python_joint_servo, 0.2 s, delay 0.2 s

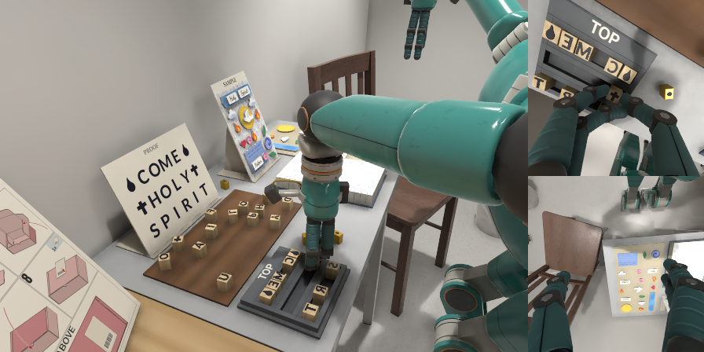R joints 154 90 -77 127 134 -104 -14, 327 -216 1043, 0 0 -100, 0 100 0, 126, tips 0 -75 146, 12 74 147, -12 74 147. L joints 138 117 -112 134 -87 81 -21, 363 387 816, 1 6 -100, 44 -90 -5, 0, tips 0 13 145, 12 -16 147, -12 9 131. Torso joints 329. Base. Camera 195 842 1223, 43 -77 -47, -88 -47 -4
right.servo_j([2.694, 1.576, -1.340, 2.212, 2.332, -1.818, -0.252])
right.gripper.move(0.126)
right.move_thumb(0.000, -0.075, 0.146)
right.move_index(0.012, 0.074, 0.147)
right.move_middle(-0.012, 0.074, 0.147)
left.servo_j([2.412, 2.045, -1.948, 2.334, -1.511, 1.418, -0.373])
left.gripper.move(0.000)
left.move_thumb(0.000, 0.013, 0.145)
left.move_index(0.012, -0.016, 0.147)
left.move_middle(-0.012, 0.009, 0.131)
torso.move(0.329)
base.move(0.000, 0.000, 0.000)

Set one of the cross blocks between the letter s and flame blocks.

left.servo_j([2.411, 2.045, -1.949, 2.334, -1.512, 1.417, -0.374])
left.gripper.move(0.003)
left.move_thumb(0.000, 0.016, 0.145)
left.move_index(0.012, -0.020, 0.147)
left.move_middle(-0.012, 0.011, 0.130)
